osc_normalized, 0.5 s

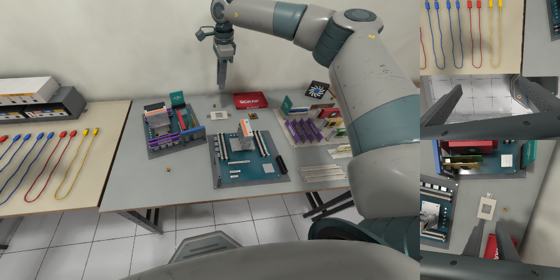R 724 -183 174, -1 0 -100, 100 -1 -1, 26. L 426 492 306, 0 0 -100, 3 -100 0, 128. Base. Head -12 52. Camera 129 -13 564, 60 -12 -79, -20 -98 0

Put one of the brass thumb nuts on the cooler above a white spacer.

[0.232, 0.044, -0.617, -0.006, 0.007, 0.071, 0.60, 0.000, 0.000, 0.000, 0.000, 0.000, 0.000, -1.00, 0.000, 0.000, 0.000, 0.000, 0.000]
